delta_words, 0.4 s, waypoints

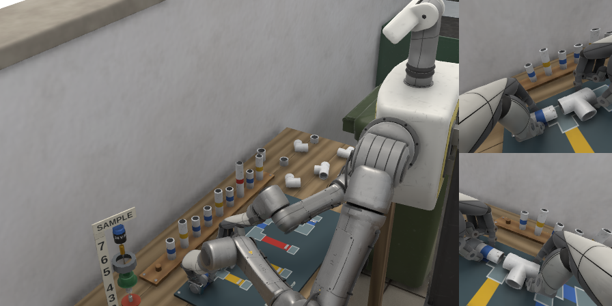R -49 1213 1384, -20 94 -29, -83 0 56, 18, tips 14 25 134, 16 69 135, 7 48 68, -11 46 60. L -117 1213 1282, 16 96 24, 84 0 -55, 11, tips 15 -30 134, 16 -68 135, 7 -48 67, -11 -47 60. Base. Camera 1245, -2 52 85, 100 4 0

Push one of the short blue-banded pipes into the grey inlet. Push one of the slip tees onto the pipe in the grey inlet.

R away 1 tipaway 0 close 15t498515497i502486496m500500500r500500500 L left 4 up 1 near 6 tipaway 3 tipright 2 close 11t497486496i502513495m500500500r500500500 B500500500
